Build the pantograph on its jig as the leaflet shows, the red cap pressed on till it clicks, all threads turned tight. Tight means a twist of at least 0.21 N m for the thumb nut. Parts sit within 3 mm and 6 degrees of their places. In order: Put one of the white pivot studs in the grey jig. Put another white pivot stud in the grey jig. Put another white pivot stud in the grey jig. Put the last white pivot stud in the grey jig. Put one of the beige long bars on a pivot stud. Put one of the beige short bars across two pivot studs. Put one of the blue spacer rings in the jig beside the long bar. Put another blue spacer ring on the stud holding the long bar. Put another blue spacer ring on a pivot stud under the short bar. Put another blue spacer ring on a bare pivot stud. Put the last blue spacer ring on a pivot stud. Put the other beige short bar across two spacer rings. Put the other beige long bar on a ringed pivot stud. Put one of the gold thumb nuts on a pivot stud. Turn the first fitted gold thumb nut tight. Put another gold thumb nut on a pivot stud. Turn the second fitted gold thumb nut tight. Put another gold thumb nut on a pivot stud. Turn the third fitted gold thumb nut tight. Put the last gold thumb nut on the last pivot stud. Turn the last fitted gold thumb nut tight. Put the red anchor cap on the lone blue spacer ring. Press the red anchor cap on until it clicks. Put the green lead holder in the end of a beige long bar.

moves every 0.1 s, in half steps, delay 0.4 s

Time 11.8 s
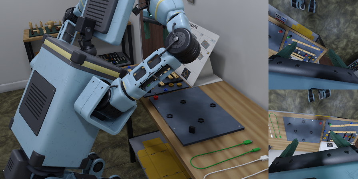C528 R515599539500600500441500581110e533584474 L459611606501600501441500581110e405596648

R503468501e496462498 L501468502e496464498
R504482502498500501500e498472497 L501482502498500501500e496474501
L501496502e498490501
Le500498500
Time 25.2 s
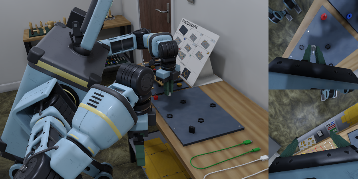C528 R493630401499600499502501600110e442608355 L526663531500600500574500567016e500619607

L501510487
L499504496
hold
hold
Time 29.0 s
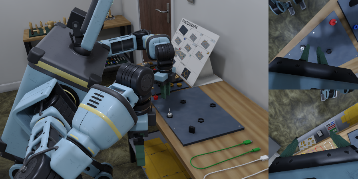C528 R494630401499600500502500600110e442609355 L522665535501600499559500581025e500621607

L483500605501482502500
L482502603500484500500
L482500603500484500500
L483500605501482502500
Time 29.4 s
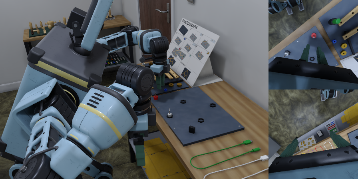C528 R494630401499600500502500600110e442609355 L518665558501600499548501588025e485620625

L483500605503482501500
L482500603502482499500
L483500605500482500500
L483498605500484500500
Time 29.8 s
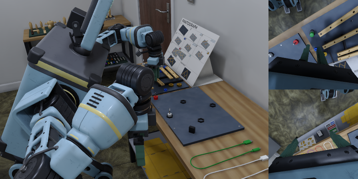C528 R493630401499600500502500600110e442608355 L514665580501600498537501593025e465620638

L482500603502484499500
L482500603503482501500
L483500605501482502500
L484500604500482500500
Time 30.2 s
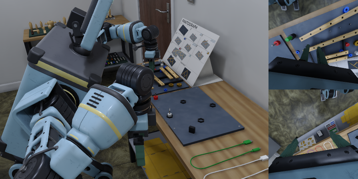C528 R493630401499600500502500600110e442608355 L511665604501600499524501597025e446618644

L484500604502484499500
L483500605502484499500e469502501
L482500603500482500500
L482500603501482502500
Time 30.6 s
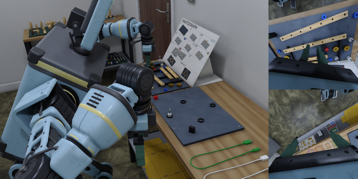C528 R493630401499600500502500600110e442608355 L507665626501600499511501599025e433616646

L483504595503484501500
L486514581502486499500
L491520559502490499500
L495524532
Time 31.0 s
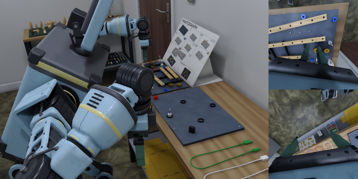C528 R493630401499600500502500600110e442609355 L503665649501600499498501600025e426616646

L498520511
hold
hold
hold
